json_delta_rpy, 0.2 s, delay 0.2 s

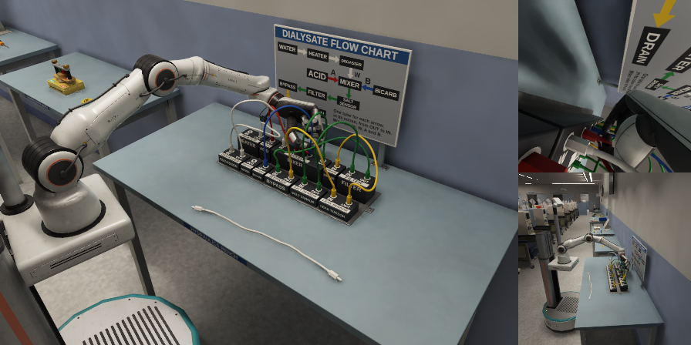R 786 -159 102, -39 -80 -45, 90 -43 -1, 0, tips 19 57 153, 26 76 157, 9 62 96, -14 59 85, -30 57 77. Base. Camera 0 -1036 836, 45 68 -57, 82 -58 -5

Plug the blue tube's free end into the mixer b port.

{"arm": {"position": {"x": 0.9, "y": -0.7, "z": 15.2}, "thumb": {"thumb_x": -0.6, "thumb_y": 0.6, "thumb_z": -1.0}, "index": {"index_x": 0.1, "index_y": -1.0, "index_z": -0.1}, "ring": {"ring_x": 0.1, "ring_y": 1.1, "ring_z": -1.8}, "little": {"little_x": 0.5, "little_y": -0.2, "little_z": -1.1}}}
